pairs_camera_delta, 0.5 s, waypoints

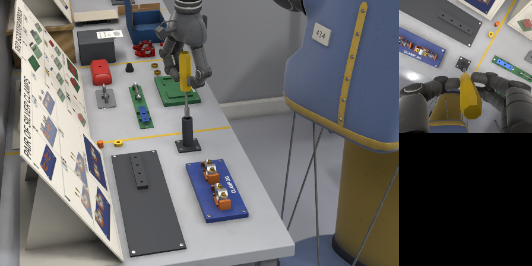R -31 -120 1514, -3 85 53, -58 -45 68, 18, tips 0 -21 158, 15 20 160, -15 20 159. Base. Camera 813, -2 -87 -49

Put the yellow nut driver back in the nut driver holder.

position x=+0 y=+9 z=+5 grip=-15 thumb thumb_x=+0 thumb_y=+3 thumb_z=-1 index index_x=+0 index_y=-3 index_z=-1 middle middle_x=+0 middle_y=-2 middle_z=-1 | base forward=+0 left=+0 turn_left=+0.0
